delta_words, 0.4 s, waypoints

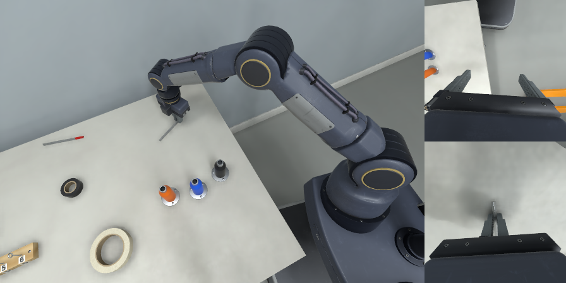R -160 643 443, 0 100 0, 80 0 -59, 9. L 46 398 -172, 0 100 0, 25 0 -97, 110. Base. Camera 655, -4 88 47, 100 4 0

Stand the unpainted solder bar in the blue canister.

R right 7 up 114 near 11 tipaway 16 ccw 17 tipright 8 close 1 L right 0 tipaway 0 B500500500
